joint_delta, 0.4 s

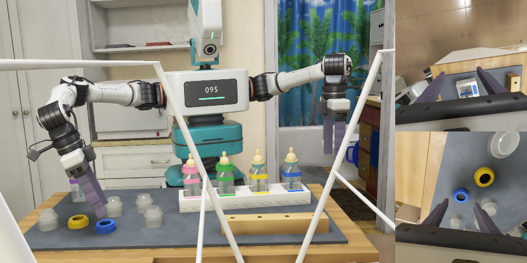R joints 106 53 -120 57 -52 82 87, 543 -409 934, 0 34 -94, -100 1 0, 72. L joints 110 40 -104 80 105 -91 -68, 535 260 1001, 0 0 -100, 96 -26 0, 90. Torso joints 345. Base. Camera 1483 -352 1285, -96 21 -18, 22 97 -5

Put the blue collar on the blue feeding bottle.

R484497501498500486497500 L500500500499500500500500 B500500500
